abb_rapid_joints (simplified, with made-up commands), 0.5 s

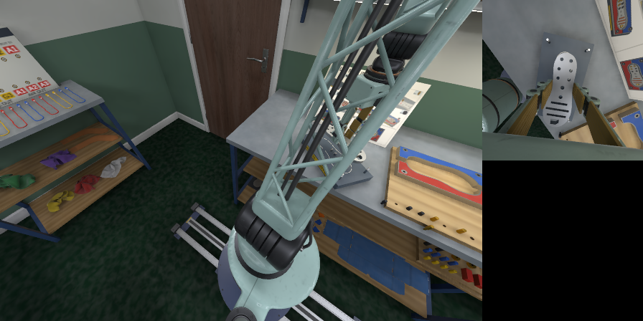R joints 98 14 128 -2 37 -60, -47 -520 132, -2 0 -100, -59 -80 1, 56. Torso joints 21. Base. Camera 23 147 595, 36 -52 -77, -83 -56 0
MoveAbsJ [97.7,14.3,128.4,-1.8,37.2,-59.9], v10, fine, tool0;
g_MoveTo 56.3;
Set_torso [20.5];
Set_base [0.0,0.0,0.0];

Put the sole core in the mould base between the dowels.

MoveAbsJ [97.5,18.1,130.9,-0.1,31.1,-60.0], v150, fine, tool0;
g_MoveTo 47.0;
